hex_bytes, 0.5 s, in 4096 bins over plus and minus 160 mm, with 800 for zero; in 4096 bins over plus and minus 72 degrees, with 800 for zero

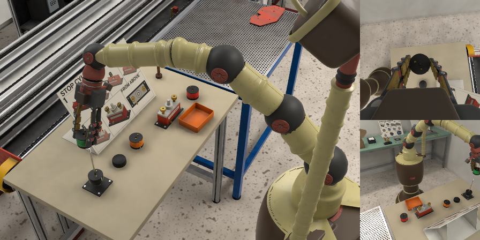R -337 1099 1053, -23 90 -37, -83 2 55, 55. Base. Camera 1383, -1 70 72, 100 2 0

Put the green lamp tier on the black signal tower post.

70C83C8B87F67EC80BA9F800800800
